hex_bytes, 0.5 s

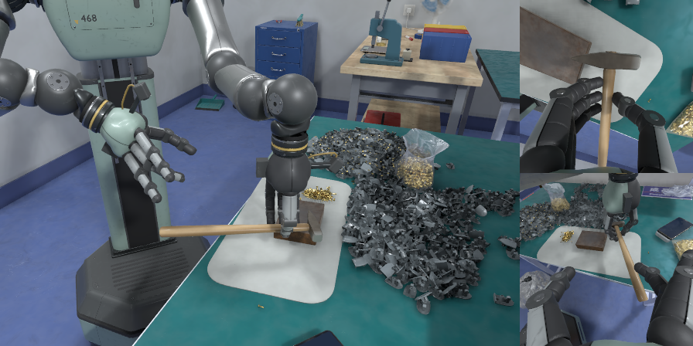R -139 318 635, 84 54 -3, -3 0 -100, 89, tips 0 -57 145, 23 103 129, 0 50 146, -23 103 129. L 48 416 585, -1 100 1, 9 1 -100, 12, tips 0 17 144, 23 -13 147, 0 -13 146, -23 -13 146. Camera 501, 0 47 88, 100 -1 0

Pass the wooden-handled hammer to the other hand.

8258E6BC68317DD7F48F480089A7FC80080080080072E7FA8008008007E86F375A80B7F1931FFF800800800800800800800800800800800800
